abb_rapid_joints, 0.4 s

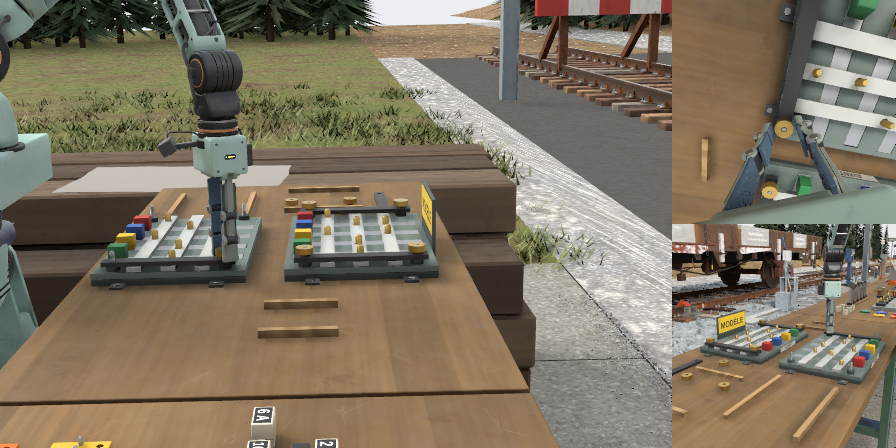R joints -42 47 -49 125 63 38 100, 415 -1 60, 0 0 -100, -44 90 0, 37. Torso joints 440. Base. Camera 573 -1440 439, 2 97 -24, 100 -2 -2
MoveAbsJ [-41.8,46.8,-49.3,125.4,62.9,38.3,100.3], vmax, fine, tool0;
g_MoveTo 36.5;
Set_torso [440.0];
Set_base [0.0,0.0,0.0];

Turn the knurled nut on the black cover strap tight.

MoveAbsJ [-35.8,41.8,-41.4,125.2,53.4,32.5,64.3], vmax, fine, tool0;
